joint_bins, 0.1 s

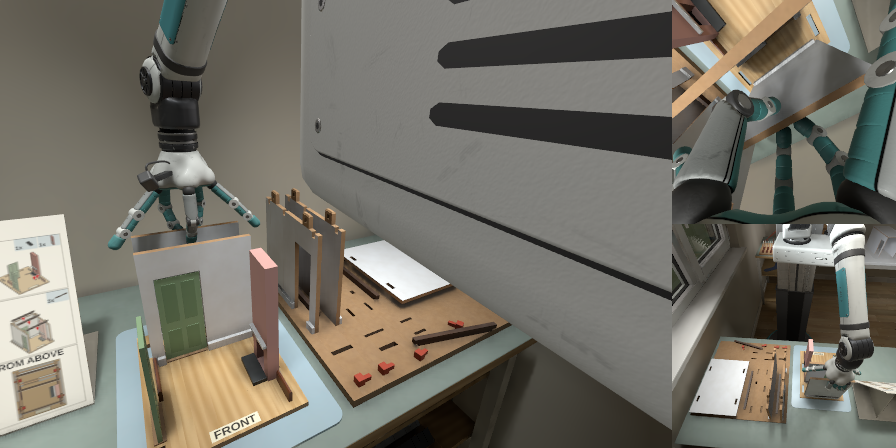R joints -20 66 69 1 45 15, 674 225 220, -1 0 -100, 100 9 -1, 22, tips 0 -19 147, 112 -37 129, 11 16 147, -12 16 147, -112 -37 129. Torso joints 934. Base. Camera 58 258 469, 82 -45 -36, -46 -89 5

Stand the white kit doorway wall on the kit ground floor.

128 125 130 128 129 128 37 128 128 128 128 128 128 128 128 128 128 128 128 128 128 128 128 128 128 128
